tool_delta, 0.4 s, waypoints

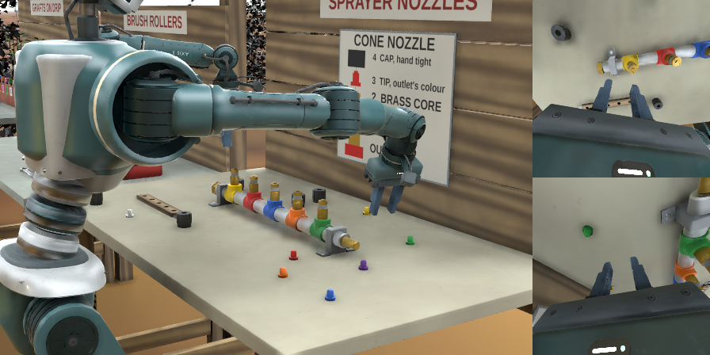R 254 421 1639, -14 92 36, -93 0 -37, 33. L -99 327 1949, 1 100 0, 14 0 -99, 33. Base. Camera 499, 0 21 98, 100 0 0

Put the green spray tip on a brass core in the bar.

R542450508525486551500 L500500500500500500500 B500500500
